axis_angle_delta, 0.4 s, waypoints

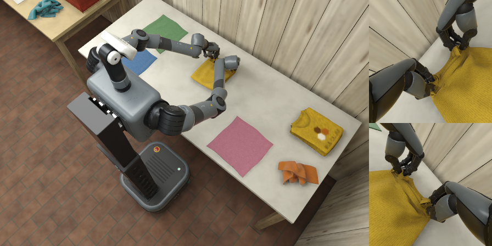R 727 -68 841, 0 1 -100, 94 35 0, 0, tips 18 44 121, 25 60 125, 6 59 125, -13 52 121. L 726 73 839, 0 0 -100, -95 32 1, 0, tips 17 -45 120, 25 -59 124, 6 -58 124, -13 -54 121. Base. Camera -203 -606 2230, 30 32 -90, 67 -74 -4

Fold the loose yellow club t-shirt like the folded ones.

right position: 0.3 0.0 -0.2; thumb: 0.2 1.9 -0.9; index: -0.2 -1.8 -0.7; middle: 0.0 -0.9 -0.4; ring: 0.0 0.2 0.0
left position: 0.4 0.0 -0.2; thumb: 0.3 -1.8 -0.9; index: -0.1 1.4 -0.6; middle: 0.0 0.7 -0.3; ring: 0.0 -0.2 0.0
